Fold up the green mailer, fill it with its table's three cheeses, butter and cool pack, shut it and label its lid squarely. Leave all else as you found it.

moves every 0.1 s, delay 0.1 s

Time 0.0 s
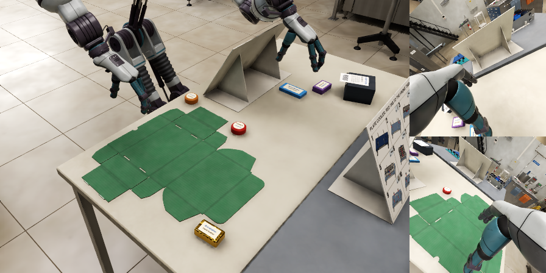C539 R443656492501600500585499447119t521487652i530630654m506630655e359518551 L589649541500600501416499554119t521513652i530370654m506370654e564640661

hold
R500496500 L500495500e495500497
R501488500500500499500e492494502 L501484500500500499500e486497494
R501477499499500499500e487488502 L500472499499500499500e479489491
R500470499499500499500e484485503 L499466500499500499500e476482491
R500469500499500499500e482485504 L499466500e476478492
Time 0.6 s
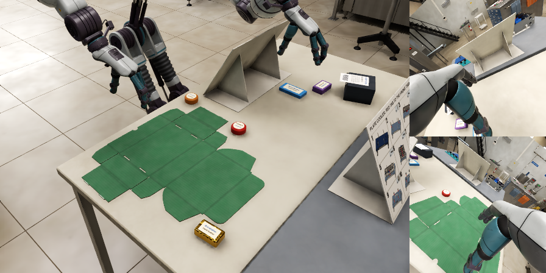C539 R443650492502600499585498447119t521487652i530630654m506630655e356516552 L589640540500600499416501554119t521513652i530370654m506370654e559638659

R500473501e483488502 L500472501500500499500e478478494
R500478500e486489500 L500477500e479477497
R500481500e487491499 L501482500e478477498
R500483500e484496498 L500485500e476477497
R499488500501500501500e481505496 L499494500501500500500e473480499
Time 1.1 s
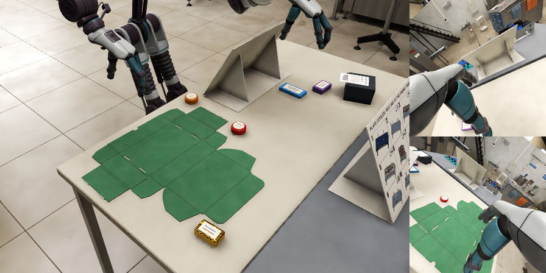C539 R444636492503600499585497447119t521487652i530630654m506630655e347510554 L589626540501600499416501554119t521513652i530370654m506370654e548626656

R498498500501500502500e483513495 L498507501501500501500e474490498
R498504501501500502500 L498512500501500501500e483500498
hold
hold
L503493500
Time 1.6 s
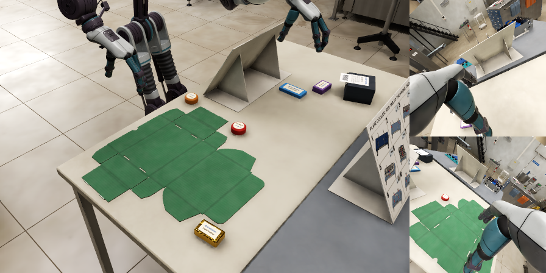C539 R442636492500600500584500446119t521487652i530630654m506630655e341514552 L588629541499600501416499554119t521514652i530370654m506370654e537622656

R501497501
B500499500
B499497499
B498494499
B497492498
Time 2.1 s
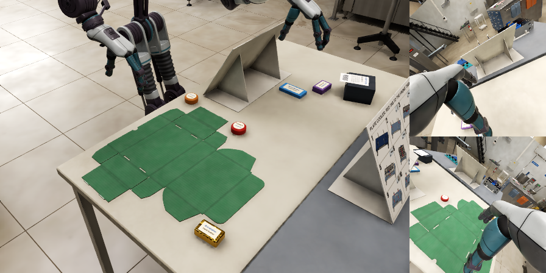C539 R442635492501600500584500446119t521487652i530630654m506630655e341513552 L588628540500600500416500554119t521514652i530370654m506370654e538622655

B496489498
B495486497
B494484497
B493481497
B493479496
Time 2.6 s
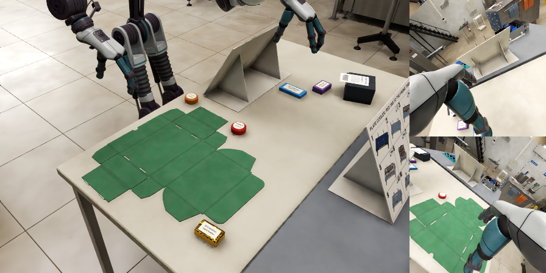C539 R435635488501600500584499446119t521487652i530630654m506630655e335513549 L581628535500600500416500555119t521514652i530370654m506370654e532622650

B492476496
B491474495
B490472495
B489470494
B489468494
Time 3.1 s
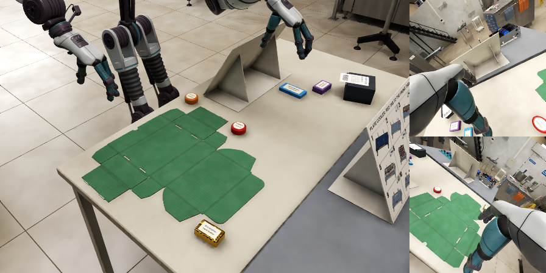C539 R419635478501600500583499444119t521487652i530630654m506630655e319513541 L566628522500600500417500556119t521514652i530370654m506370654e519622638

B488467493
B488465493
B487463493
B487462493
B486461493
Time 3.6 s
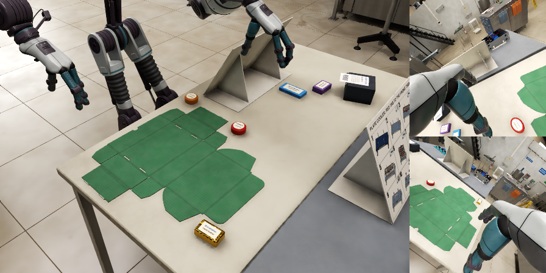C539 R398635467501600500582499442119t521487652i530630654m506630655e300513532 L547628507500600500419500558119t521514652i530370654m506370654e502622624

B486460493
B485459492
B485459492
B485458492
B485458492
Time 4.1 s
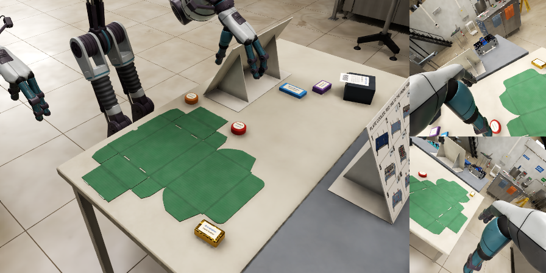C539 R375635454501600500580499440119t521487652i530630654m506630655e278513522 L524628491500600500420500561119t521514652i530370654m506370654e483622609

B485457492
B485457492
B485458492
B485459492
B485459492
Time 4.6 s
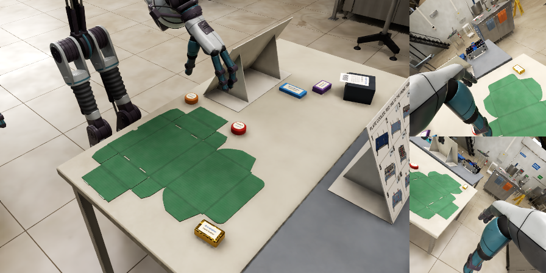C539 R350635442501600500578499438119t521487652i530630654m506630655e255513513 L500628474500600501422500563119t521514652i530370654m506370654e462622594

B486459492
R500500500 B486461493
B487462493
B487463493
B487464493
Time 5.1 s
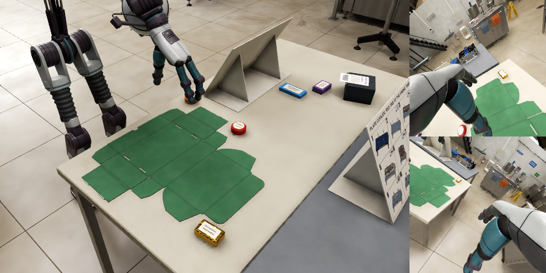C539 R326635431501600500576499436119t521487652i530630654m506630655e234513504 L477628459500600501424500565119t521514652i530370654m506370654e443622580

B488466494
B489468494
B489470494
B490472494
B491473495
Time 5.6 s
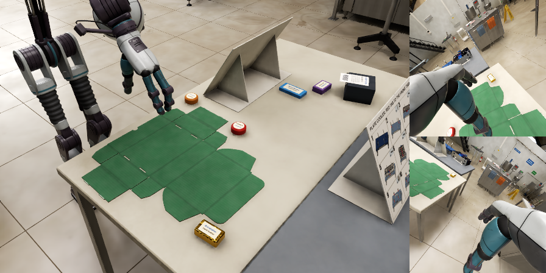C539 R309635424501600500575499434119t521487652i530630654m506630655e220513499 L460628449500600501425500566119t521514652i530370654m506370654e430622571

B492476496
B492478496
B493481496
B494483497
B495486497
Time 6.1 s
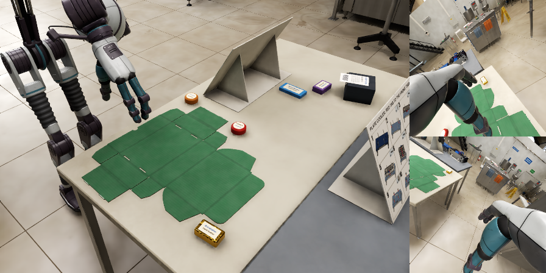C539 R294635418501600500574499433119t521487652i530630654m506630655e205513494 L446628441500600501426500568119t521514652i530370654m506370654e416622562

B496488498
B497491498
B498494499
B499496499
hold
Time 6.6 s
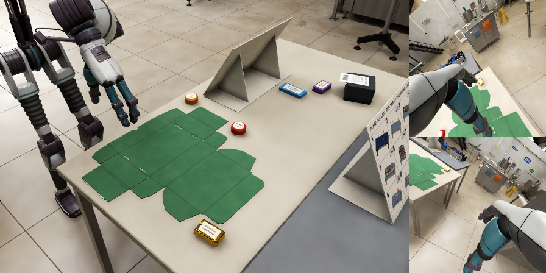C539 R289635416501600500574499432119t521487652i530630654m506630655e200513493 L441628438500600500427500568119t521514652i530370654m506370654e412622560

hold
hold
hold
R502501500
R506502501500499500500
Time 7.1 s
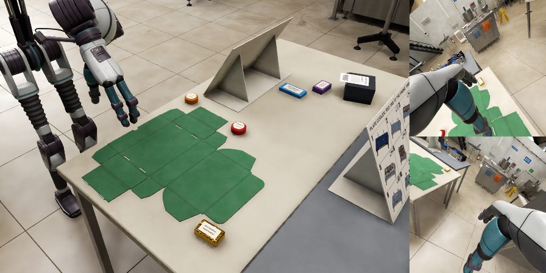C539 R289635416501600500574499432119t521487652i530630654m506630655e200513493 L442628438500600500427500568119t521514652i530370654m506370654e412622559

R510505501500497500500
R515506502500496499500
R520508502500496499500
R524509503500495499500
R528510504500494498500
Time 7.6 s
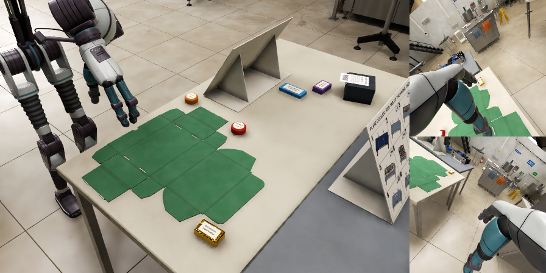C539 R298639417502600500578499437119t521487652i530630654m506630655e201520488 L441628438500600500427500568119t521514652i530370654m506370654e412622559

R532511505500493498500e501530486
R535511505499492498500e502534485
R538511506499492497500
R540510506499492497500
R542510507498492496500
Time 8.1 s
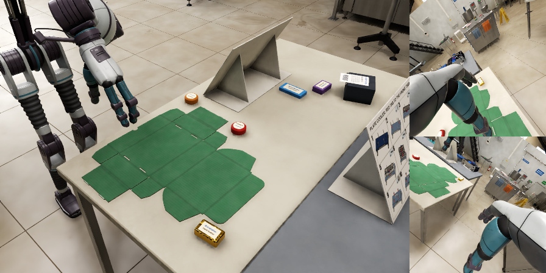C539 R317644419506600499586495449119t521487652i530630654m506630655e203537480 L441628438500600500427500568119t521514652i530370654m506370654e412622559

R543509508498493496500
R543508508498493496500
R544506508498493496500
R543505508497494495500
R542503508497494495500
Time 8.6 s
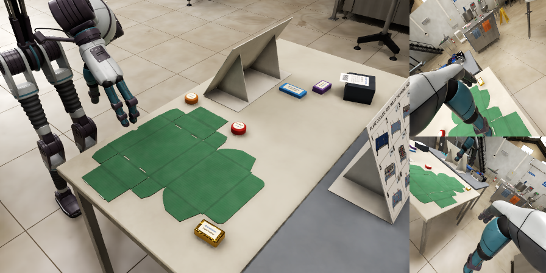C539 R337648422512599497590488459119t521487652i530630654m506630655e206556474 L441628438500600500427500568119t521514652i530370654m506370654e412622559

R541501507497495495500e514545493
R539501507497496495500e515547495
R536501506497497494500e516546497
R534500506497497494500e515544499
R531498504498498495500e516541500
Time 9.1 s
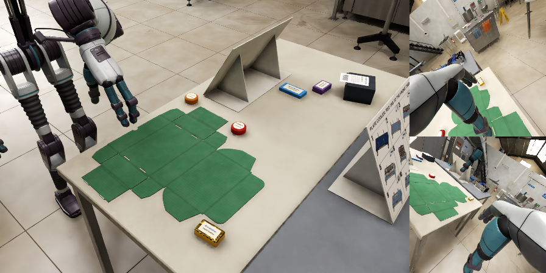C539 R359648425522597493592477467119t521487652i530630654m506630655e216584470 L441629438500600501427499568119t521514652i530370654m506370654e412622559

R529496503498498495500e517538501
R526498503498499496500e516535502
R522498503498500496500e514534504
R519497502498500496500e513531505
R516498501498500497500e512527505
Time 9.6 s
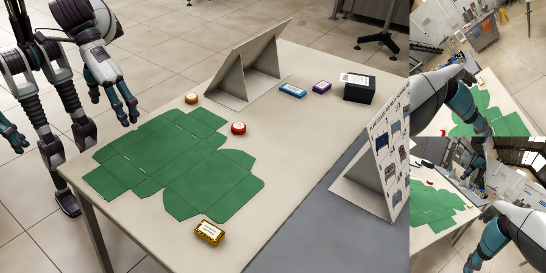C539 R372646426529595491590470470119t521487652i530630654m506630655e223602471 L441628438500600500427500568119t521514652i530370654m506370654e412622559

R514498500499500497500e511523505
R511499501499501498500e509519504
R509500501499501498500e507516504
R506499500e506512503
R504498500
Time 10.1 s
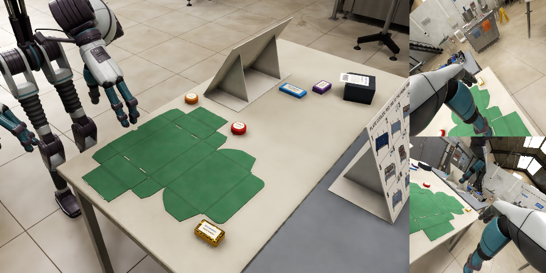C539 R377646426532594489589466469119t521487652i530630654m506630655e228610473 L441628438500600501427500568119t521514652i530370654m506370654e412622559

hold
hold
hold
hold
R518509500t500503501i500497501m500497500 L516510513499501497500t500497501i500503501m500503500e522503520
R535520501t500506501i500493501m500493500 L531521526499502495500t500494501i500507501m500507500e542506540
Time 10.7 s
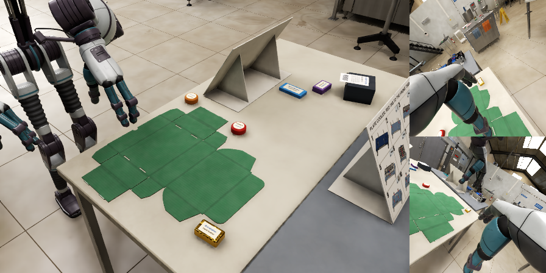C539 R378645426532594489589466469119t521487652i530630654m506630655e229612473 L441628438500600500427500568119t521514652i530370654m506370654e412622559

R546527504t500510501i500490501m500490500 L543531534499503495500t500491501i500510501m500510500e542513548
R547526503t500510500i500490500m500489500 L544531534499503496500t500490500i500510500m500511500e528518544
R544524502499500499500t500510500i500491500m500489500 L541529533498503495500t500489500i500509500m500511500e519520542
R541524502t500510500i500491500m500489500 L537528533498503495500t500489500i500509500m500511500e516519542
R541525502t500511500i500490500m500489500 L537529533499503494500t500489500i500510500m500511500e514517541
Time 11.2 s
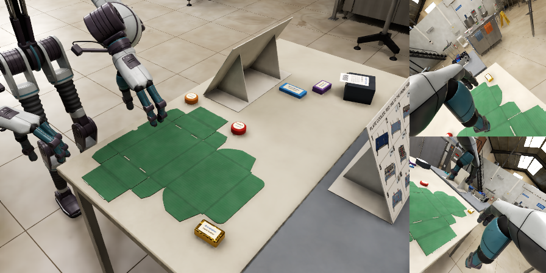C539 R401659426532594489589466470093t522501653i530614655m506615654e254630474 L463642453511599497431509572092t522499653i530386655m506386654e430630584

R543525502t500511500i500490500m500490500 L539530533499503494500t500489500i500510500m500510500e513515541
R545526502t500511500i500490500m500490500 L540531533499503495500t500490500i500510500m500505500e509515539
R544527503t500511500i500489500m500489500 L540530533499503495500i500503500m500502500e504517537
R543526502t500510500i500489500m500489500 L538529532498502495500t500501500m500501500e504516536
R542526502t500509500i500489500m500489500 L538529532498502494500t499500500i500501500m500505500
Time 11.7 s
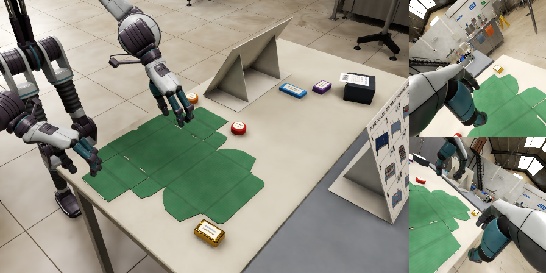C539 R423672427532594489589466470059t522518653i530597655m506597655e276639477 L484657469520598495436517575067t522484653i530398655m506396654e435638603

R542525502t500509500i500489500m500489500 L539529533498503494500t500496500i500504500m500502500
R543525502t500509500i500489500m500489500 L540529533499503494500t501484499i500511499m500504499
R543526502t500509500i500494500m500495500 L539530533499503494500t500499500i500501500m500502500
R540525502t500504500m500499500 L538530532499503494500i500498500m500501500
R526515500t500506498i500493498m500497499 L538530533498503494500
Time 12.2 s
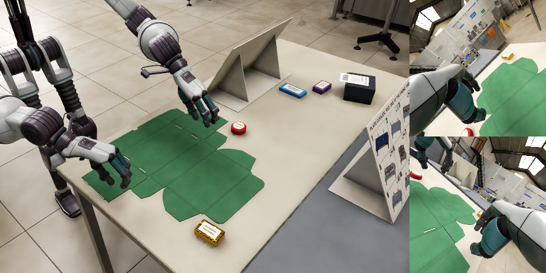C539 R445685427532594490589466470031t522532653i530583655m506583655e299642482 L504672485530595491442525577056t522478653i530403655m506401654e439641621

Rt499500500i500498500m500498500 L539529532498503494500e506500529
Rt500502500m500498500 L539529533498502494500e506498527
Rt501506499i500497499m500498499 L535526531499502494500
Rt500500501i500501500m500499500 L522518520
Rt500500501i500499500 L509507507499501499500
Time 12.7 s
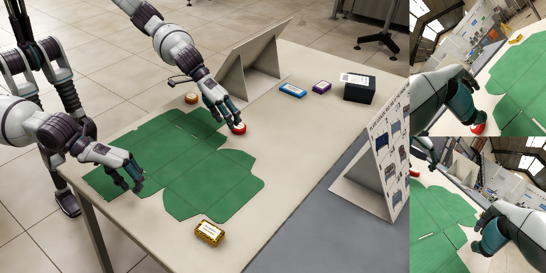C539 R449687427533594489589465470022t522537652i530578654m506580654e302643482 L524686501539591488448533579062t521483653i530401655m506401654e442641632

Ri500503501
hold
Ri500501500 L499500500
R500500501
R500501501 L500501501
